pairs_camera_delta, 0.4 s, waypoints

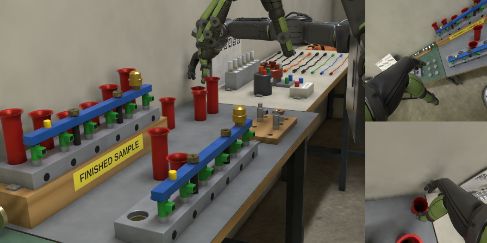R 56 -163 1849, -15 97 21, -46 -26 85, 70, tips 15 4 124, 24 90 126, 7 89 126, -10 40 66, -21 39 60. L 94 -106 720, 4 95 30, 97 3 -24, 96, tips 15 12 123, 21 -106 124, 4 -106 125, -13 -107 122, -28 -104 102. Base. Camera 519, -4 -95 -30

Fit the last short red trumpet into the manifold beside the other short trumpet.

R: position x=+2 y=+39 z=+11 rotation rx=-0.2 ry=+0.1 rz=-0.1 grip=-1 thumb thumb_x=+0 thumb_y=+0 thumb_z=+0 index index_x=+0 index_y=-1 index_z=+0 middle middle_x=+0 middle_y=-1 middle_z=+0 ring ring_x=+0 ring_y=+0 ring_z=+0 little little_x=+0 little_y=+0 little_z=+0 | L: position x=+0 y=+0 z=+0 rotation rx=+0.1 ry=+0.0 rz=+0.0 | base forward=+0 left=+0 turn_left=+0.0
